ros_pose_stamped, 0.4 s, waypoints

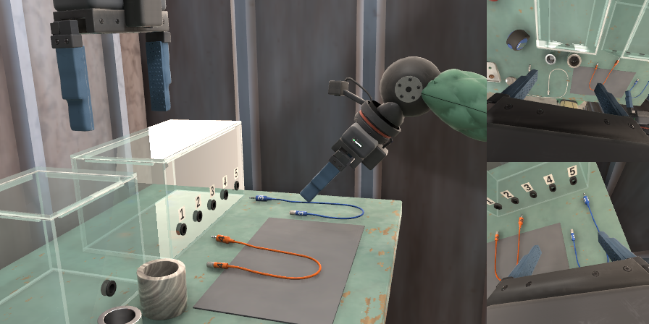R 655 -141 64, 66 7 -75, 8 -100 -2, 110. L 738 221 238, 0 0 -100, 0 -100 0, 110. Camera 407 611 303, 44 -86 -25, -89 -45 -4
right_pose: {position: {x: 0.6549, y: -0.1409, z: 0.0643}, orientation: {x: -0.934, y: -0.033, z: -0.354, w: 0.024}}
right_gripper: {position: 0.1100}
left_pose: {position: {x: 0.7382, y: 0.2210, z: 0.2384}, orientation: {x: 1.000, y: 0.000, z: -0.001, w: 0.001}}
left_gripper: {position: 0.1100}

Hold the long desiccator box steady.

right_pose: {position: {x: 0.6571, y: -0.1485, z: 0.0665}, orientation: {x: -0.923, y: -0.036, z: -0.382, w: 0.015}}
left_pose: {position: {x: 0.7382, y: 0.2207, z: 0.2381}, orientation: {x: 1.000, y: 0.000, z: 0.000, w: 0.000}}
